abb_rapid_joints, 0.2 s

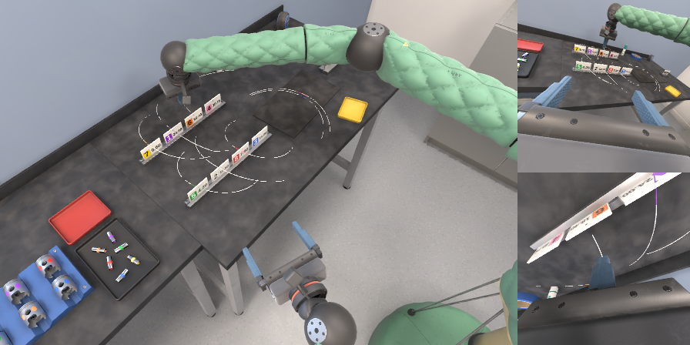R joints 91 42 -97 53 79 -76 62, 1042 -578 65, 19 -23 -95, 76 65 0, 0. L joints 60 38 -70 127 23 -38 -128, 691 -96 156, 56 -80 -21, -81 -59 8, 110. Torso joints 560. Camera 675 192 826, 9 -56 -82, -99 -14 -1
T_ROB_R: MoveAbsJ [91.3,42.4,-97.5,52.9,79.2,-76.2,62.4], vmax, fine, tool0;
T_ROB_R: g_MoveTo 0.0;
T_ROB_L: MoveAbsJ [60.2,38.3,-70.1,127.0,23.3,-37.6,-128.4], vmax, fine, tool0;
T_ROB_L: g_MoveTo 110.0;
Set_torso [559.6];

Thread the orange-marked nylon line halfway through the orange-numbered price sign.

T_ROB_R: MoveAbsJ [91.2,42.9,-97.5,54.0,79.0,-76.2,63.1], vmax, fine, tool0;
T_ROB_R: g_MoveTo 0.4;
